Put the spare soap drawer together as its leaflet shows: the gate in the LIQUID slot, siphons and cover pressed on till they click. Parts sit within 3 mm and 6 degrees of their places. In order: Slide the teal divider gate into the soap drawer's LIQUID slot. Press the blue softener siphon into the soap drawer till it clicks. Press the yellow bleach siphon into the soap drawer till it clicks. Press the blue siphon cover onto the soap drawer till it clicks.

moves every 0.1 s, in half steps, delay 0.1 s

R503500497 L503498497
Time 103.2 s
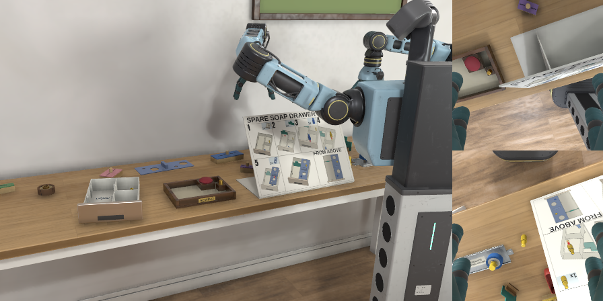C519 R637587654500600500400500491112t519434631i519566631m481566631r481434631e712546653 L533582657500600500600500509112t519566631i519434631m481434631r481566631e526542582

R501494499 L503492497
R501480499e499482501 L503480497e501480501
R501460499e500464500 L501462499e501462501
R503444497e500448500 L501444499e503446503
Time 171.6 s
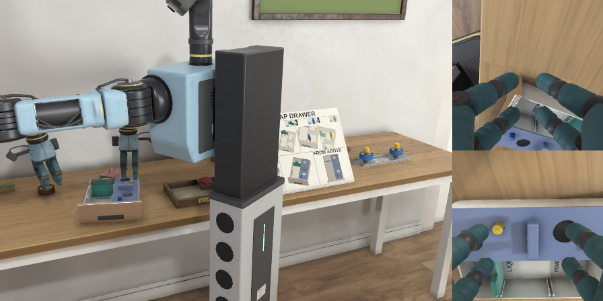C519 R431634607499600500516500401069t518457630i519543631m481542631r481457631e485566662 L379629559513599510441499581014t518515631i519484631m481485631r481515631e390562480

R566424546
R555438539
R542454530
R527472518
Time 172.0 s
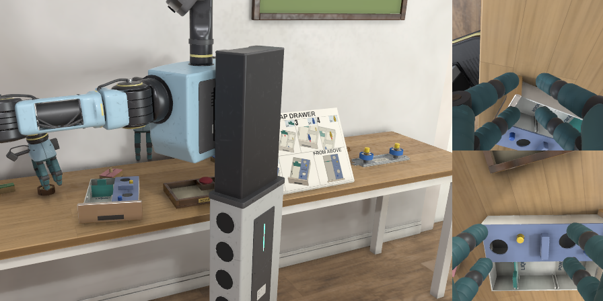C519 R440623614499600500516500401070t518457630i519543631m481543631r481457631e494561667 L380629559513599510441499581014t518515631i519484631m481485631r481515631e390562480

hold
R504496502500500498500
hold
hold
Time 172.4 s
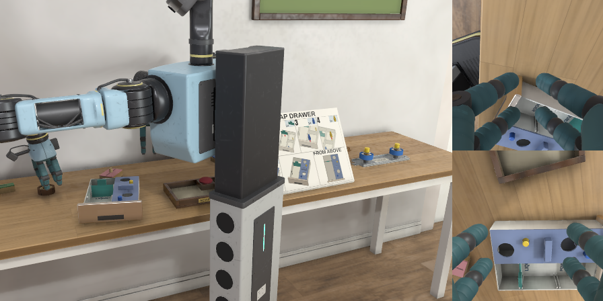C519 R443619616500600500516500401070t518457630i519543631m481543631r481457631e498559669 L379629559513599510441499581014t518515631i519484631m481485631r481515631e390562480

hold
hold
hold
hold
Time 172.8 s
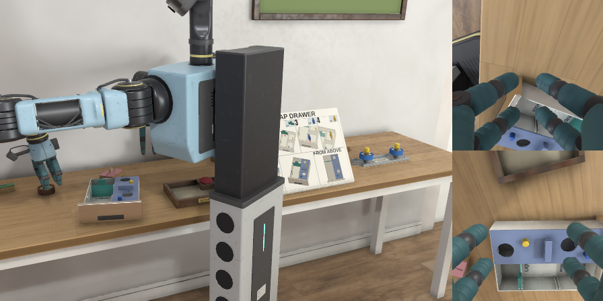C519 R443619616500600500517500401070t518457630i519543631m481543631r481457631e498559669 L380629559513599510441499581014t518515631i519484631m481485631r481515631e390562480

hold
hold
hold
hold
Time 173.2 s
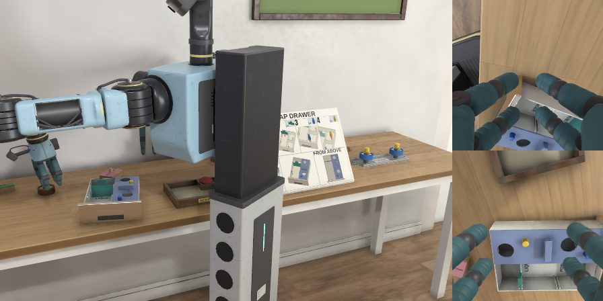C519 R443619616500600500517500401070t518457630i519543631m481543631r481457631e498559669 L379629559513599510441499581014t518515631i519484631m481485631r481515631e390562480

done
